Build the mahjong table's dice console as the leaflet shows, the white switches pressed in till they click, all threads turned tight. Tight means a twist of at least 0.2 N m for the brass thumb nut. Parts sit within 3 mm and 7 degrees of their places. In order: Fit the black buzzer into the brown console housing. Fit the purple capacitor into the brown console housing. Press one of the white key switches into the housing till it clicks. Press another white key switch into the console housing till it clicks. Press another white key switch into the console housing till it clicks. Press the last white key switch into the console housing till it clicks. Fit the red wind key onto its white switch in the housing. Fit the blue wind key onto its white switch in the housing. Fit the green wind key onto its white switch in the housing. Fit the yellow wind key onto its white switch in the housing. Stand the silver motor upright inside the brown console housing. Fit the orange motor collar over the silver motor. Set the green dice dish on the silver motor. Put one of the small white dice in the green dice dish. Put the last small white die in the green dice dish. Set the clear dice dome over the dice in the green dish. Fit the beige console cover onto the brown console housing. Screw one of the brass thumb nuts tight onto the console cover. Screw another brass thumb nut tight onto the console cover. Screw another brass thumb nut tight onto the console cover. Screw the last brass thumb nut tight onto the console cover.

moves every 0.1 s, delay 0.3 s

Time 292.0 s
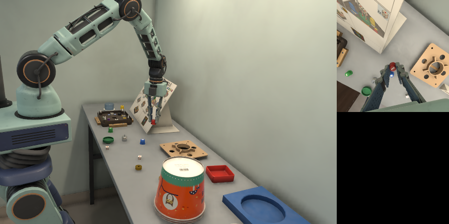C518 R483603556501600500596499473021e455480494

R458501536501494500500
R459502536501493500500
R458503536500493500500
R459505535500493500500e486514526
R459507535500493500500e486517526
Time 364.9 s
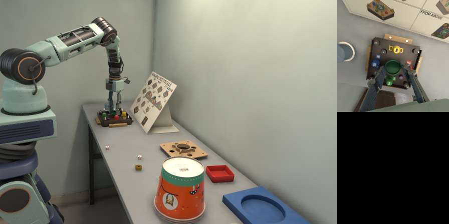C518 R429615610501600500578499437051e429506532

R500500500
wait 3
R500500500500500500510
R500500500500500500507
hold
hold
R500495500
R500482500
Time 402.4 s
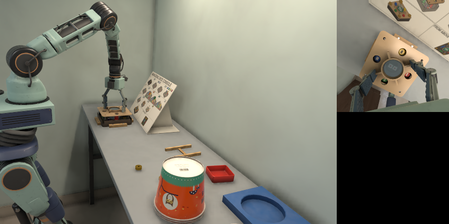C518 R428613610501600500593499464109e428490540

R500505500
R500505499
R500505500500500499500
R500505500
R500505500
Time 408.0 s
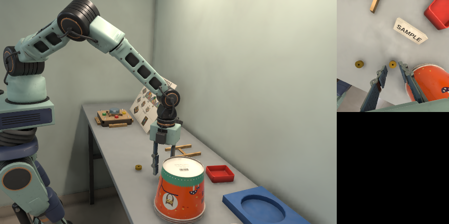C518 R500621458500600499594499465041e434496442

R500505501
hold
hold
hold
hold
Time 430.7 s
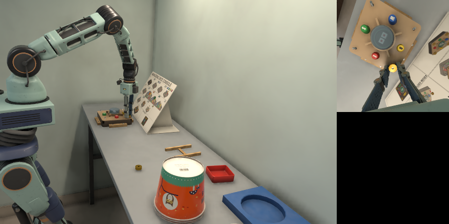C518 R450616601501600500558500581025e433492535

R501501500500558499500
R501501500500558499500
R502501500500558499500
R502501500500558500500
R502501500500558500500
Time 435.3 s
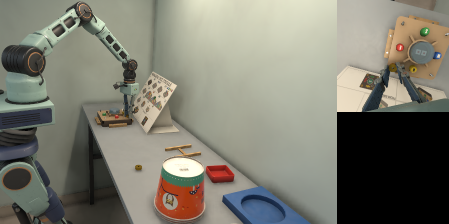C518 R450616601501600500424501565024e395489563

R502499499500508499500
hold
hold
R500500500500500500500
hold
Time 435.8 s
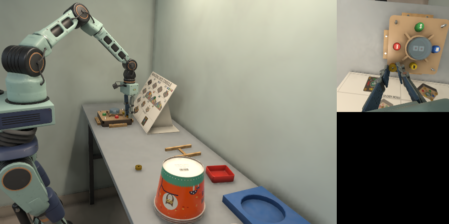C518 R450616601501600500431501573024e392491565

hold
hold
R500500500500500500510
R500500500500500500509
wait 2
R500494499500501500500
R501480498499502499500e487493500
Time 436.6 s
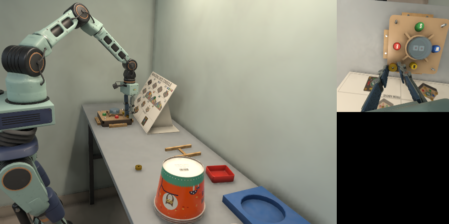C518 R450616601501600500431501573033e392491565

R504470490499496499500e487486495
R506474474500482500500e499476484
R509483457500472501507e511471476
R510490449499469501500e516472472
R510494447499469501500e518475471
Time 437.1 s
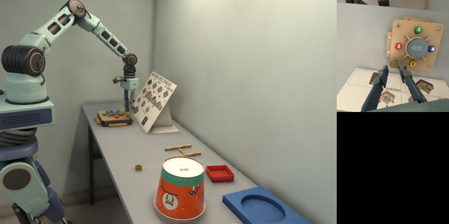C518 R452606594502600500421501561033e389485562

R510497446499471500500
R510498446499472500500
R510499446499472501500
R511500447499473501500
R510501446499474501500
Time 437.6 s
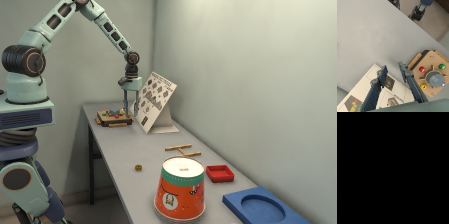C518 R458603565501600500401501510040e398471546

R510502446499474500500
R510503447500474500500
R510504446500474501500
R510504446499474501500
R511504447499474500500
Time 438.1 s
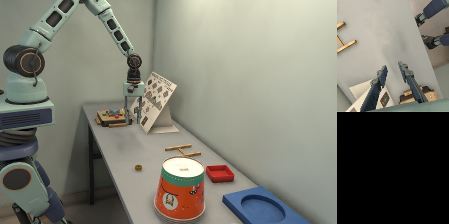C518 R463604539501600500406501467040e410465529

R510505447500474500500
R510507447500474500500
R510508447500474500500
R510509447499473500500
R510510448499473500500
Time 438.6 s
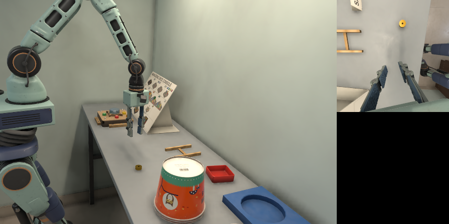C518 R470608507500600500436500423040e420464511

R510512449500472500500
R509516451500473500500
R508519460500478500500
R504522478500488500500
R502519492
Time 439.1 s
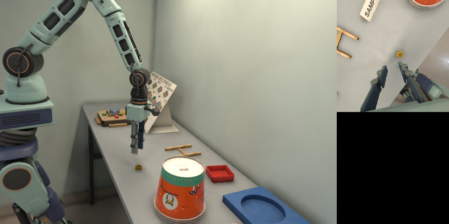C518 R475613482500600500476500403040e430469490

R500510498
R500502500
hold
hold
hold
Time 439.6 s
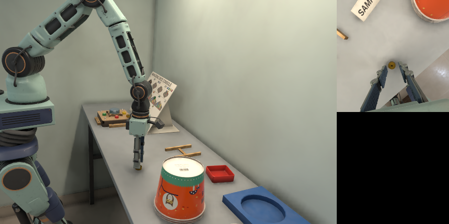C518 R476621476500600500487500401040e435474484

R501505502
R502510503
R501512503
R500510501499500500480
R500506500
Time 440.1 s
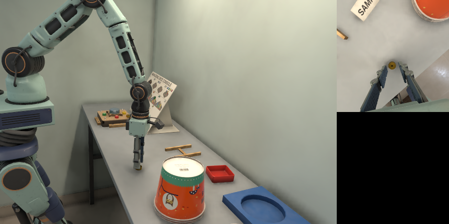C518 R477623477500600500487500401040e436476485

R500501500500500500500
hold
R500500500
hold
R500498501500499500494
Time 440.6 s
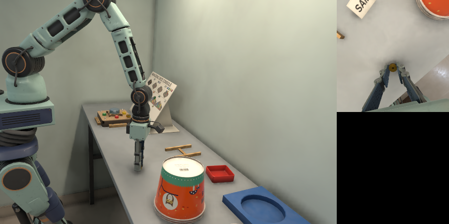C518 R477625477500600500487500401024e438478485

R497488505500493500500
R494477512500485500500
R488475525500468500500
R483480537500453500500
R479485545500447500500
R477486549500447501500
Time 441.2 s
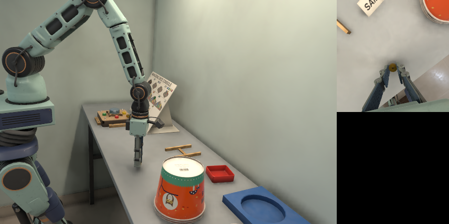C518 R474618483500600500513500401024e432471487

R476488549500450501500
R476489549501451501500
R476490549501453500500
R477491549501454500500
R476491550500454500500
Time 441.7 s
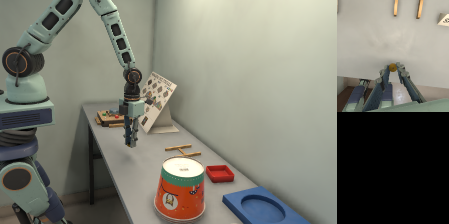C518 R463611505500600499585499447024e423463493

R476492549500455501500
R476492549501456501500
R476493550501456501500
R476494550501456500500
R476494549500456500500
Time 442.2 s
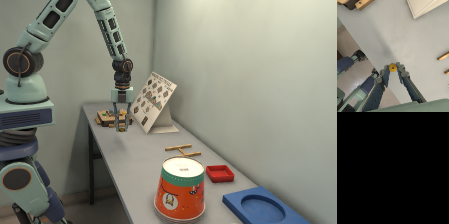C518 R449606532501600499595500530024e418461501

R476494549500456500500
R476495550501455500500
R476496549501456501500
R476496549501456501500
R476496550501455500500
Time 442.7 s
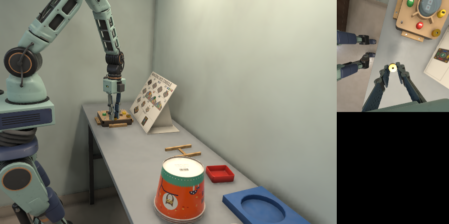C518 R436603559501600499540500592024e420464510

R476497550501454500500
R476498549500454500500
R476499550501453500500
R475500550501451500500
R476501549501450500500
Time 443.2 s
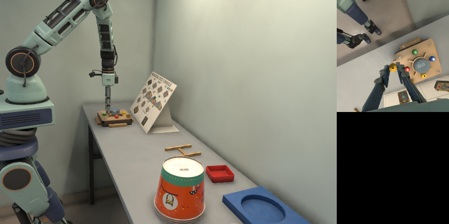C518 R423601585501600499458501591024e425474523

R478505546501452500500
R480510542501456500500
R487515527501473500500
R494518512
R499512503501499500500
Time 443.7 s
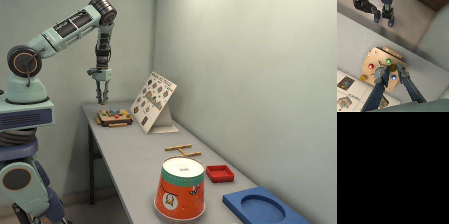C518 R409602611501600499403501523024e428490541

R500504500
hold
hold
hold
hold
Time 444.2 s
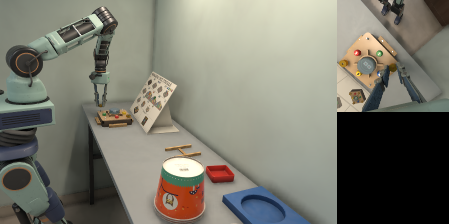C518 R407608617501600500400501507024e427495544

hold
R500501501
R500503501
R500504502
R500504502e503506501
R501505501
R501505501
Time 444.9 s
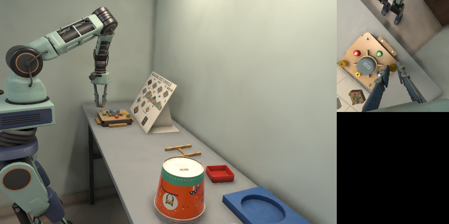C518 R407609617501600500400501507024e427495545

R500505501
R499505501
R500505501
R500505500
R500505500
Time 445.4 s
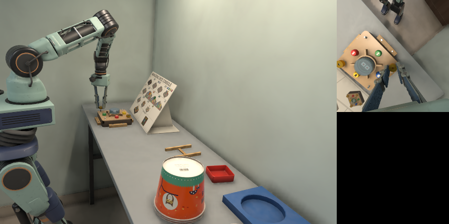C518 R407612618501600500400501507024e428498546

R500504500
R501504500
R501505500
R500504500
hold
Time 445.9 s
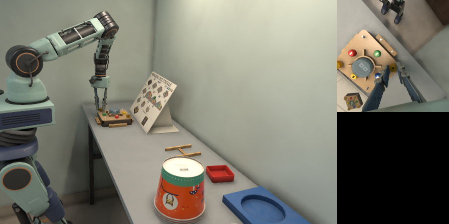C518 R407614618501600500400501507024e428499547

hold
R501502500500523500500
R501502500500547500500
R501502500500556499500
R501502500500556499500
R501502500500557500500
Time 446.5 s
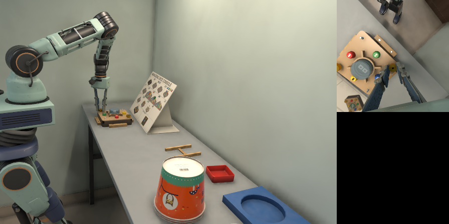C518 R407615618501600500404501529024e426498548

R501502500500557500500e486490506
R501502500499557499500
R501502500499558499500
R502502500500557500500
R502502500500557500500
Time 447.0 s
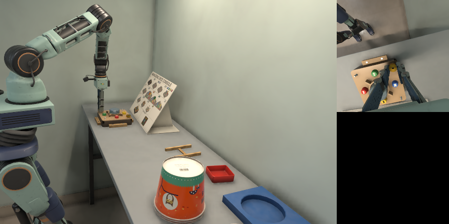C518 R407615618501600500488500599024e418491551

R502502500500557499500
R502502500499557499500
R502503500499557499500e484495507
R502503500500557499500
R502503500500557499500
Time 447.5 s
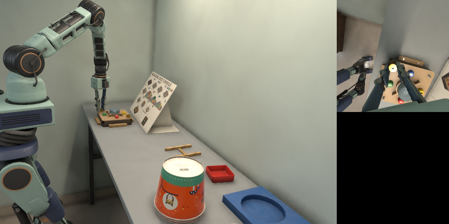C518 R407615618500600500580500560024e408486554

R502503499500557499500
R502503499500557499500
R502503499500556499500
R502503499500557499500
R502503499500557499500
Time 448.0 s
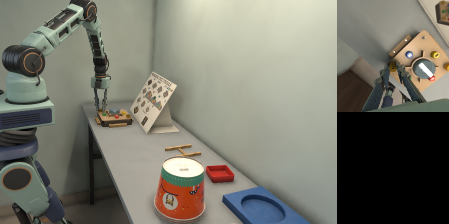C518 R406615618501600500592500460024e399483557

R503503499500557499500
R503503499500557499500
R503503499500557499500
R503503499500557499500
R503503499500556499500
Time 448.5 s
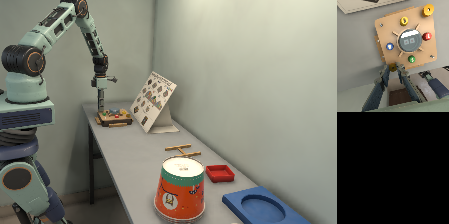C518 R406615618501600500522500402024e388482560

R503503499500557499500
R503503499500557499500
R503503500500557499500
R503503500500557499500
R503503500500556499500e483507506
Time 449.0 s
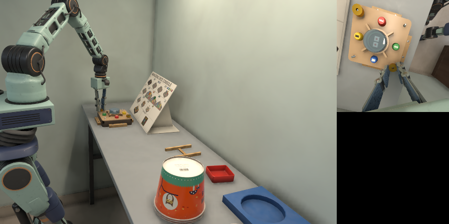C518 R406615618500600500426500432024e377483563

R504503500500549499500
R504503500500539499500
R504503500500528499500
R504503500500518499512
R504503500500510499500e491505503
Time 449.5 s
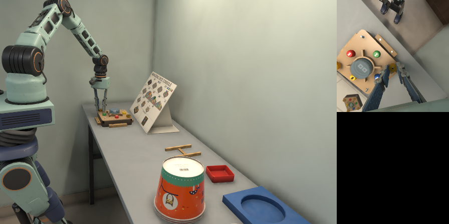C518 R406615618500600500402500522024e369486565

Re493504503
hold
R500500500500496499500
R500500500499475499500
R499500500499453500500
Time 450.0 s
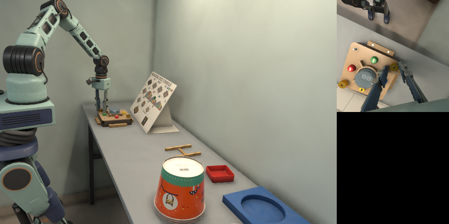C518 R407616618501600500410500544036e366487567

R500500500500443501500
R500500500500440501500
R500499500499440500500
R500500500499440500500
R500500500500440500500
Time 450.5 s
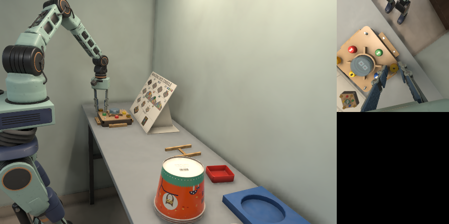C518 R407616618501600500406501466036e374485565

R500500500500440501500
R499500500499441501500
R500500500499441500500
R500500500500441500500
R499500500500441501500
